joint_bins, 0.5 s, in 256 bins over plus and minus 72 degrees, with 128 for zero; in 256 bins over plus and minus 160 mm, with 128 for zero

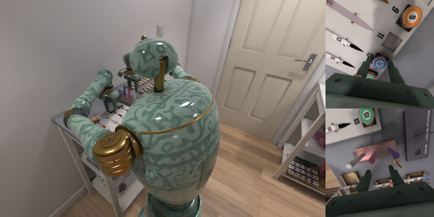R joints 96 50 -68 103 138 -134 12, 524 -266 81, -1 1 -100, 100 -1 -1, 50. L joints 92 -4 -70 73 121 -134 -131, 526 -66 37, 0 0 -100, 95 30 0, 47. Torso joints 206. Base. Camera -169 420 625, 44 -68 -59, -82 -57 3

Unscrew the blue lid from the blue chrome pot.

128 128 128 128 128 128 128 116 128 128 128 128 128 129 130 52 128 128 128 128
